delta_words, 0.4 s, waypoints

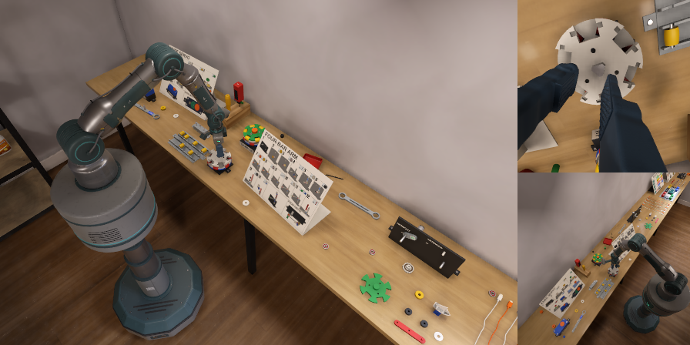R -214 1303 1249, -1 100 6, -21 -6 98, 30. Base. Camera 2235, -1 77 64, 100 1 0

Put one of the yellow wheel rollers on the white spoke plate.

R left 30 up 2 away 22 tipaway 1 ccw 33 tipleft 1 B500500500
